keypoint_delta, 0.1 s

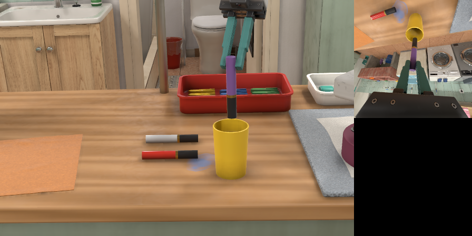R 89 268 906, -24 76 -60, 92 0 -38, 16. Camera 490, -2 38 92, 100 4 0

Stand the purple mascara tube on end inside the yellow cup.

R500521500515500494485500506
